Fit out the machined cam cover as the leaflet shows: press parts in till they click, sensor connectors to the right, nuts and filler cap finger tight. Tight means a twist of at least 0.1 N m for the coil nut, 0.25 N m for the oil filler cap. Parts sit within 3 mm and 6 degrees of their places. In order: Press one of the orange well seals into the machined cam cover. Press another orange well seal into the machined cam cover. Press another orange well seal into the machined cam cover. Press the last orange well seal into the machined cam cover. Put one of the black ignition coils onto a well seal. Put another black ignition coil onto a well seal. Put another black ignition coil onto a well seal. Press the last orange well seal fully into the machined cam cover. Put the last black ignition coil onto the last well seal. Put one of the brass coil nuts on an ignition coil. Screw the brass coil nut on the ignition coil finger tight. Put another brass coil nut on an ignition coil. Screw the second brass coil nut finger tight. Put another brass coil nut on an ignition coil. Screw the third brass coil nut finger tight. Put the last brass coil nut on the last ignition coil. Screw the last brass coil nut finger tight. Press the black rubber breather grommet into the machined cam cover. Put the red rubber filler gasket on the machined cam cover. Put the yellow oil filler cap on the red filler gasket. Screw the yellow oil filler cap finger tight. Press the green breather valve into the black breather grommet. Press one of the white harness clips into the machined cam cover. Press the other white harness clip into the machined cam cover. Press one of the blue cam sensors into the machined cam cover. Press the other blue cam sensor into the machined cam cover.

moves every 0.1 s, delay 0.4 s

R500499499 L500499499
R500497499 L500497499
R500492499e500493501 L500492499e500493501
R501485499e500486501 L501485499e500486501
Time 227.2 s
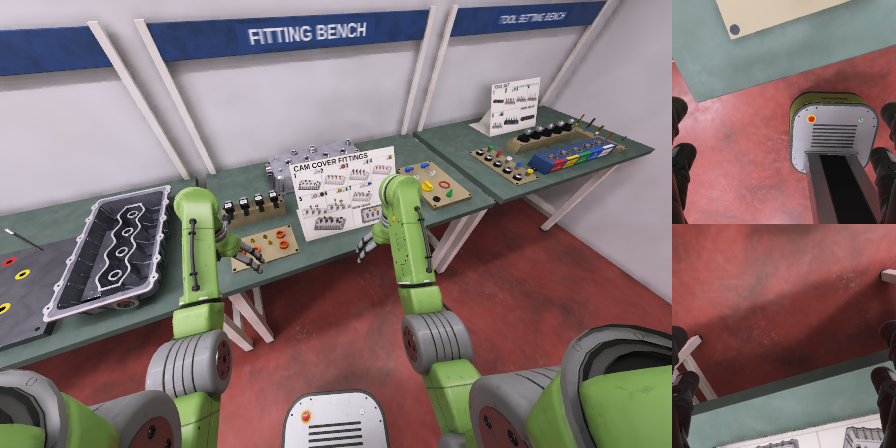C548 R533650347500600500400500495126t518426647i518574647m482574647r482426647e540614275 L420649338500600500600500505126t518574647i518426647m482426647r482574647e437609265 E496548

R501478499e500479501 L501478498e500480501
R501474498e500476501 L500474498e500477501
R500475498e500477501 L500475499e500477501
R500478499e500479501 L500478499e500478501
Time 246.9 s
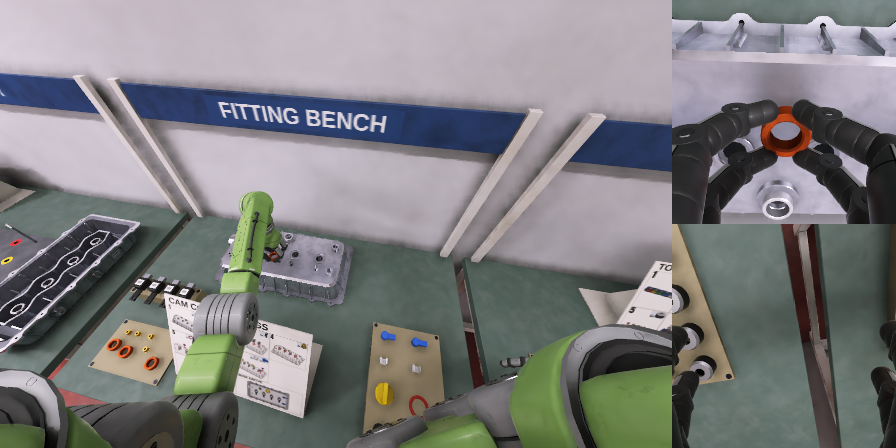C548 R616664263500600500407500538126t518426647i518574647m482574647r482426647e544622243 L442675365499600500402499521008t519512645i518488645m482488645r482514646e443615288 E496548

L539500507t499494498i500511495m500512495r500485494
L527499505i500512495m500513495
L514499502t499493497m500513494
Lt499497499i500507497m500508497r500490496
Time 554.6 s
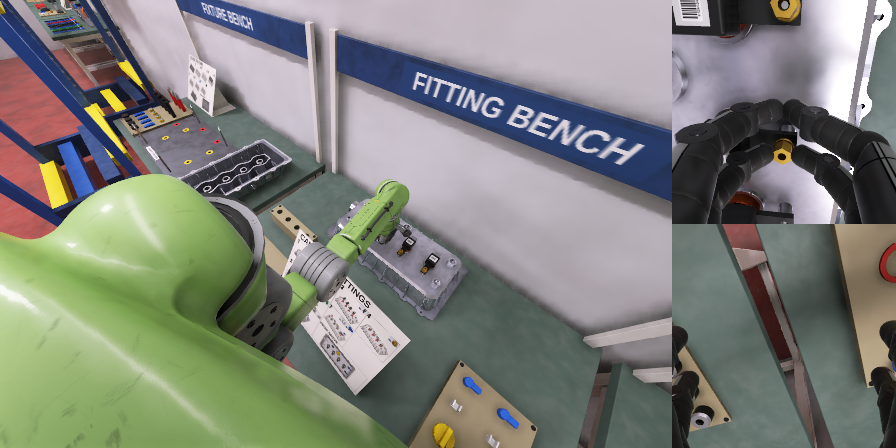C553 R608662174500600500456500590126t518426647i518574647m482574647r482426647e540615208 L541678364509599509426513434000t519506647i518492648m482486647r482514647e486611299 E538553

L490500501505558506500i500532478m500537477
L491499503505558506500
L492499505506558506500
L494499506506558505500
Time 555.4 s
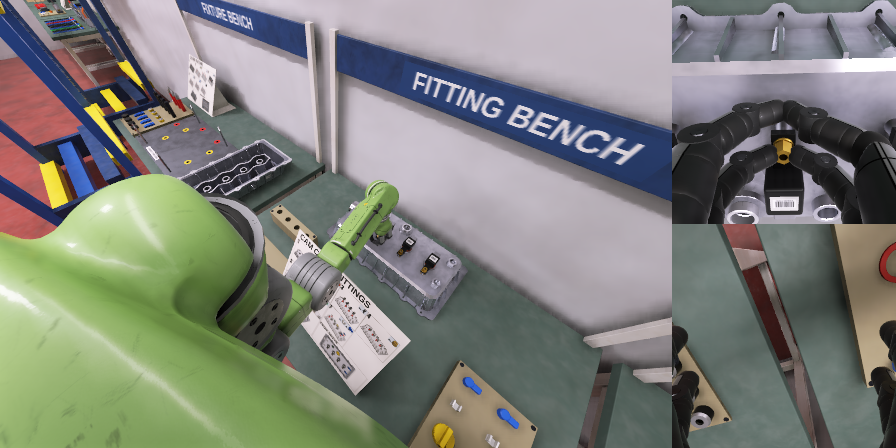C553 R608662174500600500456500590126t518426647i518574647m482574647r482426647e540615208 L534679365510599510443498582000t519504645i518494646m482489646r482512646e482618296 E538553

L504498508506558505500
L504498506505545504500t500481488i500529481m500532481r500466480
L502498502503521501500t500493495i500514491m500518491r500480490
Lt500507500i500496499m500501499r500497498
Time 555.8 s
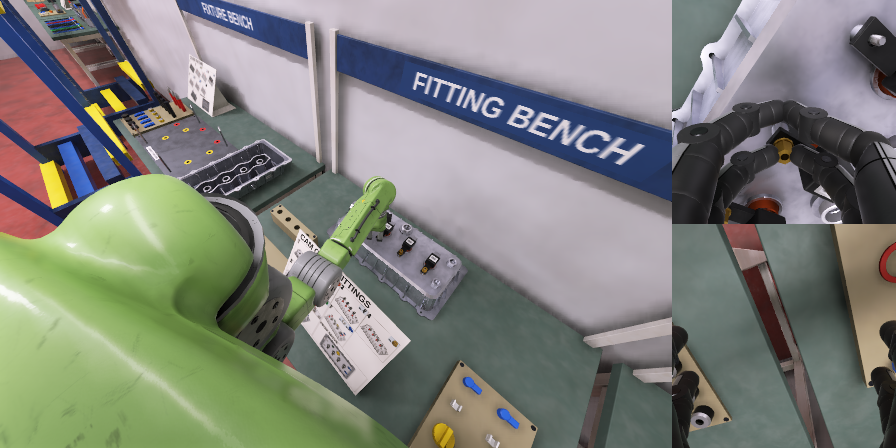C553 R608662174500600500456500590126t518426647i518574647m482574647r482426647e540615208 L533679369510599509529488595000t519504645i518494646m482490646r482512647e483620299 E538553

Lt500511501i500489501m500494500r500504499
Lt500510502m500494501r500504499
L499500499m500495501
Lm500498501
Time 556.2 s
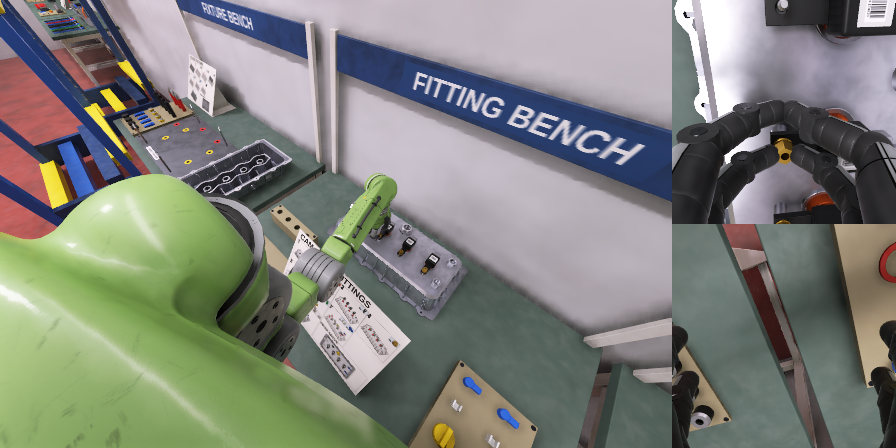C553 R608662174500600500456500590126t518426647i518574647m482574647r482426647e540615207 L535679371510599509573486567000t519505645i518495645m482489646r482513647e485621302 E538553

hold
L498500498499487499500m500501500
L496501495497463497500r500501501
L495501492495447495500
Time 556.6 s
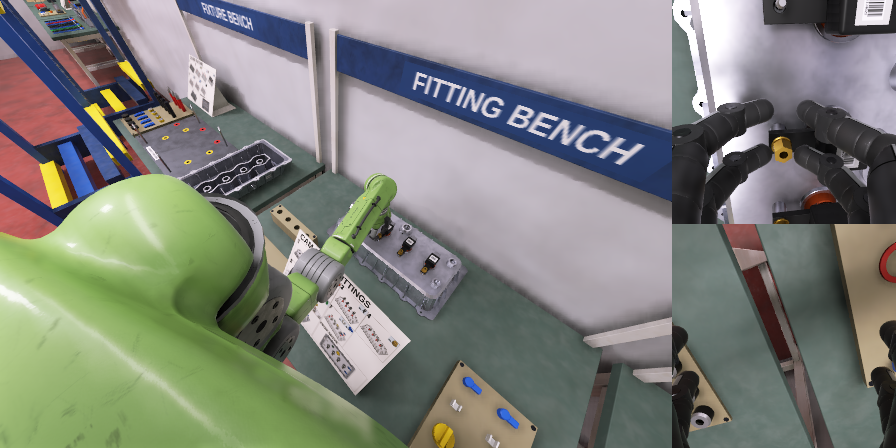C553 R608662174500600500456500590126t518426647i518574647m482574647r482426647e540615208 L535678371511599509573486567015t518516647i518485646m482483647r482516646e484621301 E538553

L496501491494442494500
L499500490494442494500
L501500490494442494500r500499500
L503500491494442494500
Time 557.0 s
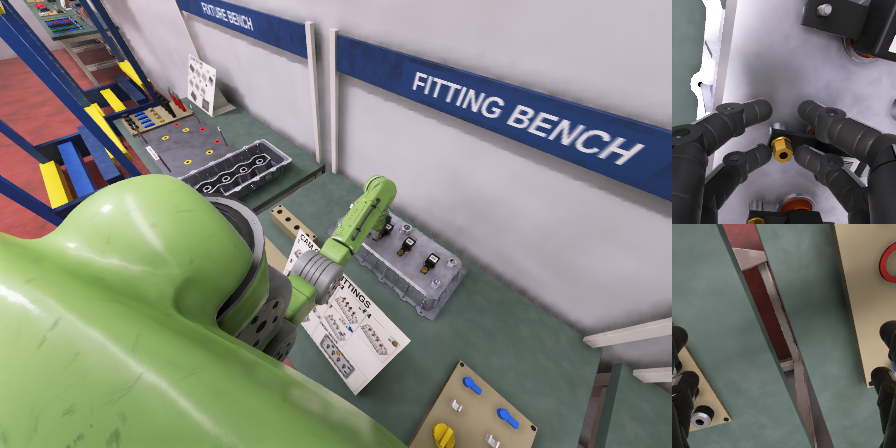C553 R608662174500600500456500590126t518426647i518574647m482574647r482426647e540615208 L534679370510599510543486589016t518516647i518484646m482484647r482516646e484621300 E538553

L504500493494442494500
L506499494494442494500
L507499495494442494500
L507499497493442494500
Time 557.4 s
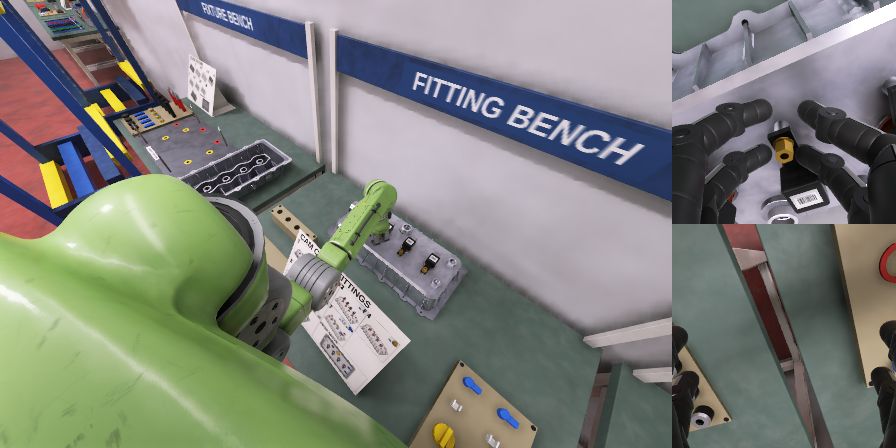C553 R608662174500600500456500590126t518426647i518574647m482574647r482426647e540615208 L534679366510599511457495590016t518516647i518484646m482484647r482517647e482619297 E538553

L508498499494442494500
L508498501494442494500
L507499502494442494500
L505498503496455495500t500495500i500504501m500506500r500494500
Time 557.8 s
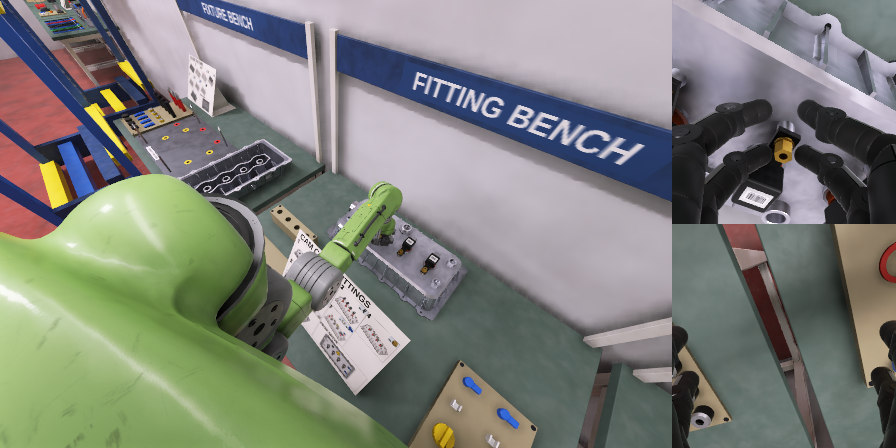C553 R608662174500600500456500590126t518426647i518574647m482574647r482426647e540615208 L537679363509599510403507523016t518516647i518484646m482484647r482516647e483616296 E538553

L502498501498478498500i500504500m500505500
L500499500t500494500i500505500m500502500r500494500
Lt500495500i500506500m500500499r500499499
Lt500495500i500505500
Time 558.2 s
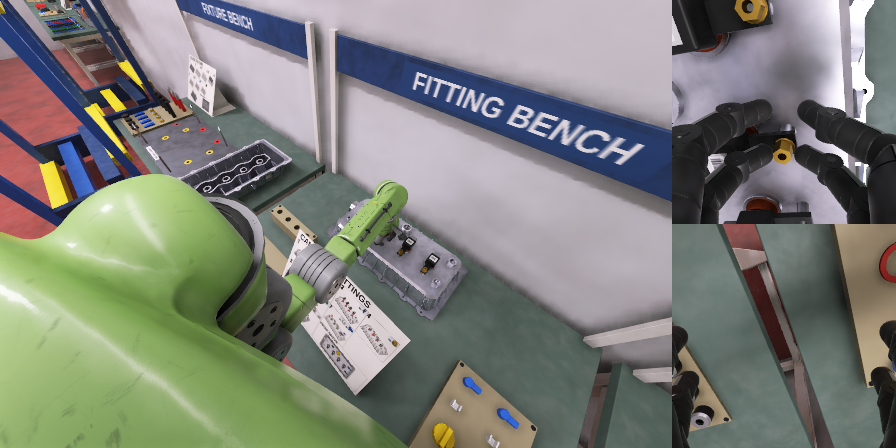C553 R608662174500600500456500590126t518426647i518574647m482574647r482426647e540615208 L540679364509599509420513441016t518516647i518484646m482485647r482516647e486612298 E538553

Lt500495500i500505500
Lt500499499i500502499m500503499r500497499
Lt500494496i500510495m500512495r500488495
L497500498502514501500t500486492i500522488m500524489r500476489
